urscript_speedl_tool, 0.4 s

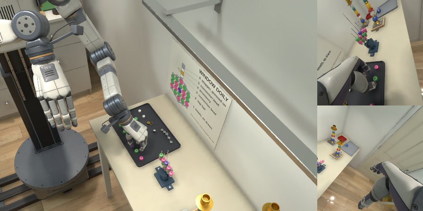R -216 601 523, 0 100 0, 47 0 -88, 96, tips 15 -12 123, 21 106 124, 4 106 125, -13 107 122, -28 104 102. L -35 1049 708, 0 100 0, -90 0 44, 13, tips 15 -27 125, 15 -67 126, 7 -44 74, -10 -40 66, -22 -39 60. Camera 1095, 4 74 67, 100 -6 0

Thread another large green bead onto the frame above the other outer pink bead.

speedl(in_tool([0.000, 0.000, 0.000, 0.00, 0.00, 0.00]), a=5) # right
rq_move(0) # right
set_thumb([0.000, 0.000, 0.000]) # right
set_index([0.000, 0.000, 0.000]) # right
set_middle([0.000, 0.000, 0.000]) # right
set_ring([0.000, 0.000, 0.000]) # right
set_little([0.000, 0.000, 0.000]) # right
speedl(in_tool([0.003, 0.000, 0.062, 0.00, 0.00, 0.00]), a=5) # left
rq_move(220) # left
set_thumb([0.000, 0.000, 0.000]) # left
set_index([0.000, 0.000, 0.000]) # left
set_middle([0.000, 0.000, 0.000]) # left
set_ring([0.000, 0.000, 0.000]) # left
set_little([0.000, 0.000, 0.000]) # left
